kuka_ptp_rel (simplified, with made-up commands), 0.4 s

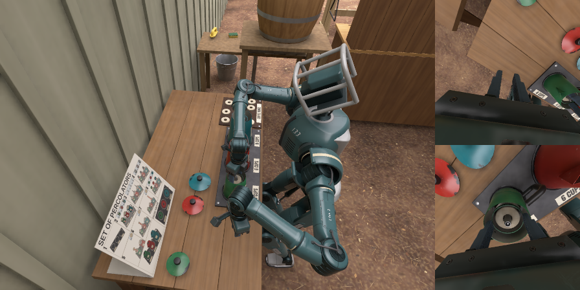R joints 104 -7 -103 90 -75 76 -58, 349 122 131, 0 0 -100, -47 -88 0, 63. L joints 120 91 -102 116 -82 106 -132, 331 429 223, 1 0 -100, 36 -93 0, 24. Torso joints 370. Base. Camera 347 860 1103, 8 -69 -72, -99 -12 0

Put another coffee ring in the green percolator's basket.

R: PTP_REL {A1 2.78, A2 1.76, A3 3.08, A4 0.36, A5 2.61, A6 3.19, A7 -1.12}
R: GRIP(58.1)
L: GRIP(24.1)
